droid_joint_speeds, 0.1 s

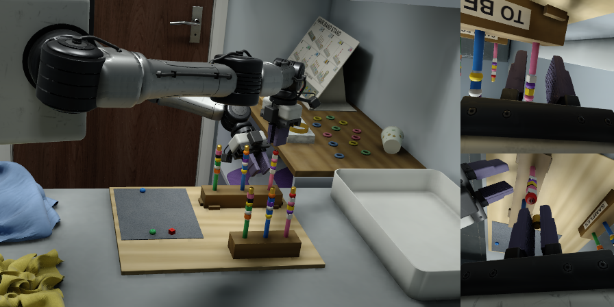R joints 83 -13 -101 34 94 -79 -150, 634 91 203, -1 0 -100, 30 -95 0, 11. L joints 50 29 -61 58 112 -56 -81, 632 155 89, 13 -80 -59, 99 17 0, 26. Torso joints 409. Base. Camera -179 -1295 831, 41 82 -39, 91 -40 11

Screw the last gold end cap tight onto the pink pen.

[-0.04, -0.19, 0.02, -0.37, 0.00, -0.02, -0.18, 0.92, 0.00, 0.01, 0.00, 0.01, 0.00, 0.00, 0.00, 0.72, 0.000, 0.000, 0.000, 0.00]
